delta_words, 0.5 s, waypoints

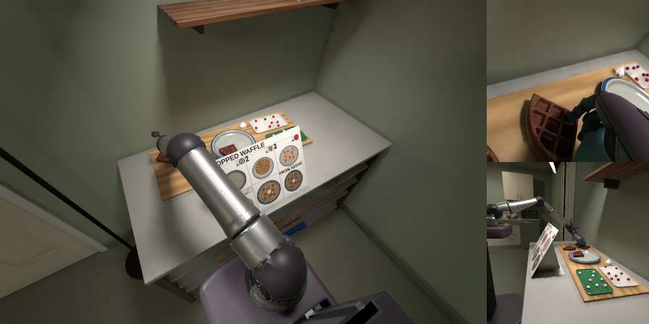R -294 768 728, -11 98 19, 52 -10 85, 40, tips 15 10 125, 15 86 125, 7 44 74, -10 41 66, -21 39 60. Base. Camera 806, 0 76 65, 100 0 0

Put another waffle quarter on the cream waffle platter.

R left 1 up 4 near 1 tipnear 1 close 17t500507500i500489500m500500496r500500496l501501496 B500499501
